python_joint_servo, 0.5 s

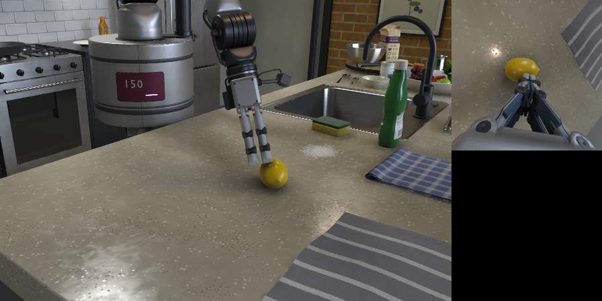R joints -21 68 62 7 29 116, 684 269 989, 32 18 -93, 94 -19 28, 0. Torso joints 230. Camera 1490 97 1310, -93 12 -35, 12 99 1
arm.servo_j([-0.371, 1.191, 1.083, 0.118, 0.501, 2.017])
arm.gripper.move(0.000)
torso.move(0.230)

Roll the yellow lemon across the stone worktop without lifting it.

arm.servo_j([-0.348, 1.142, 1.131, 0.134, 0.514, 1.982])
